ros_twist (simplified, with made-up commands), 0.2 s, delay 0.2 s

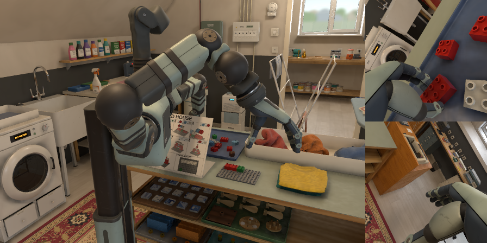R 435 -355 442, 0 0 -100, 100 0 0, 81, tips 13 -10 103, 18 89 104, 3 90 105, -11 90 102. L 99 710 25, -1 -1 -100, 86 -51 0, 27, tips 13 -18 104, 20 -58 105, 5 -57 105, -8 -34 53. Base. Camera 311 -975 701, -12 94 -31, 99 12 -2

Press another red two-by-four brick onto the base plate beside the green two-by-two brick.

right_twist: {linear: {x: 0.000, y: 0.000, z: 0.000}, angular: {x: 0.00, y: 0.00, z: 0.00}}
right_gripper: {position: 0.081}
right_thumb: {thumb_x: 0.000, thumb_y: 0.000, thumb_z: 0.000}
right_index: {index_x: 0.000, index_y: 0.000, index_z: 0.000}
right_middle: {middle_x: 0.000, middle_y: 0.000, middle_z: 0.000}
right_ring: {ring_x: 0.000, ring_y: 0.000, ring_z: 0.000}
left_twist: {linear: {x: 0.001, y: 0.000, z: 0.018}, angular: {x: 0.00, y: 0.00, z: 0.00}}
left_gripper: {position: 0.012}
left_thumb: {thumb_x: 0.000, thumb_y: 0.000, thumb_z: 0.000}
left_index: {index_x: 0.000, index_y: 0.000, index_z: 0.000}
left_middle: {middle_x: 0.000, middle_y: 0.000, middle_z: 0.000}
left_ring: {ring_x: 0.000, ring_y: 0.000, ring_z: -0.005}
cmd_vel: {linear: {x: 0.000, y: 0.000}, angular: {z: 0.00}}
